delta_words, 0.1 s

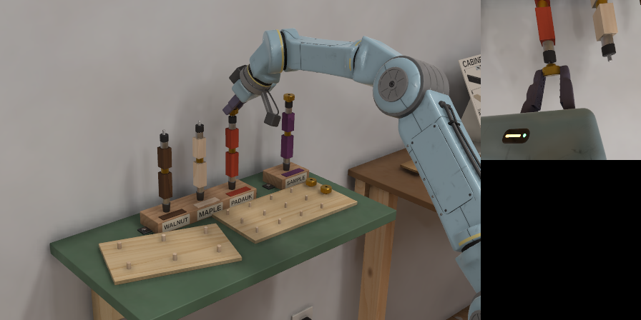R -17 492 1459, -53 76 38, -58 0 -81, 25. Base. Camera 1598, 0 39 92, 100 -1 0

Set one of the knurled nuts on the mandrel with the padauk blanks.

R left 2 up 1 cw 9 close 9 B500500500
